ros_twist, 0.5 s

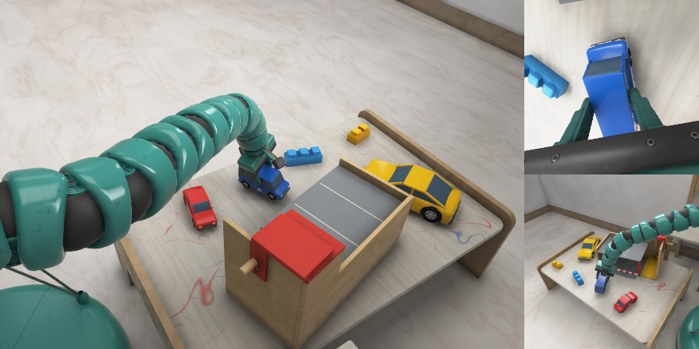R 744 149 328, 31 15 -94, -85 -40 -34, 51. Camera 245 -577 1127, 42 61 -68, 84 -54 3

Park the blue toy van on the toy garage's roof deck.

twist: {linear: {x: -0.001, y: 0.001, z: 0.013}, angular: {x: 0.00, y: 0.00, z: 0.00}}
gripper: {position: 0.040}
